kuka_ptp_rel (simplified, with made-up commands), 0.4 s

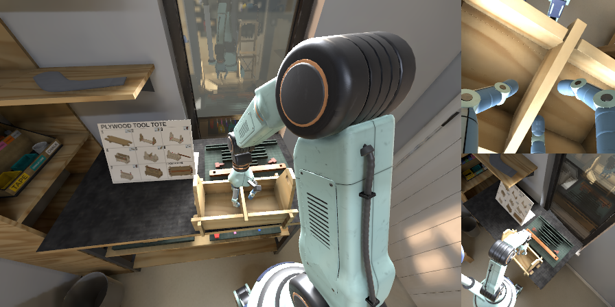R joints -1 18 122 4 48 -75, 333 21 106, -25 5 -97, 29 96 -2, 56, tips 0 -36 147, 31 18 146, -31 18 146. Torso joints 302. Base. Camera 46 181 696, 65 -25 -72, -37 -93 0

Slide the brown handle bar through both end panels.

PTP_REL {A1 0.52, A2 -3.36, A3 -4.33, A4 -0.43, A5 7.21, A6 3.03}
GRIP(56.6)
